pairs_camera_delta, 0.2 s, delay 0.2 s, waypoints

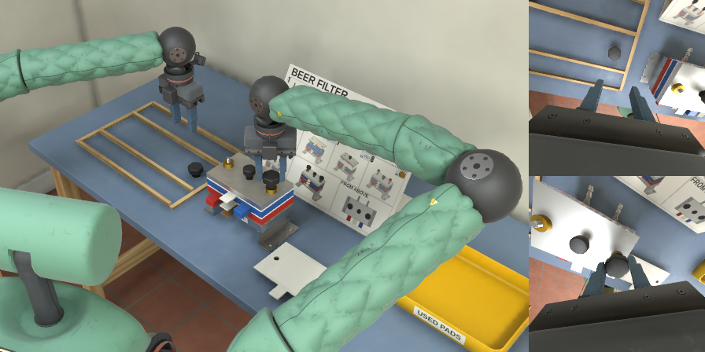R 15 -2 1538, 2 77 63, 100 2 -6, 40. L -196 -132 1678, 2 78 63, 73 42 -54, 48. Camera 1145, -1 -78 -63

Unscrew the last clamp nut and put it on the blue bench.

R: position x=+1 y=+0 z=-3 rotation rx=-1.4 ry=-40.6 rz=-32.8 grip=-11 | L: position x=+0 y=+0 z=-1 rotation rx=+0.0 ry=-0.3 rz=-0.2 grip=+1
